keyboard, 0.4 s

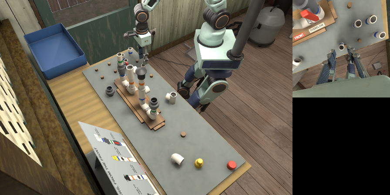R -30 805 910, 0 100 0, -45 0 89, 46. Base. Camera 926, -1 79 61, 100 1 0

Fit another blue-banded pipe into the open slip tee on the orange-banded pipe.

> f30 w1
